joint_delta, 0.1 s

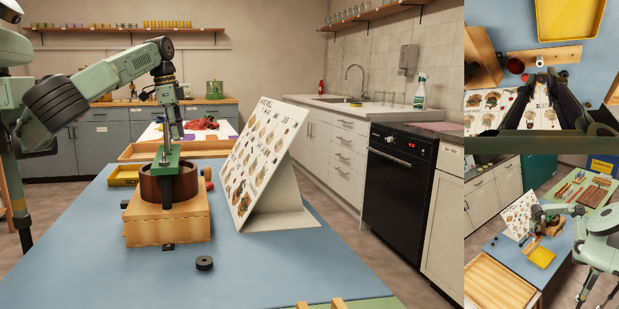R joints 69 107 -61 116 -69 104 -114, 630 -54 164, 14 -3 -99, 23 97 0, 20. Torso joints 595. Base. Camera 545 -1021 337, 25 94 -25, 96 -26 -1

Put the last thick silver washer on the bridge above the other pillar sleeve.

R584517522468526509381494 B500500500
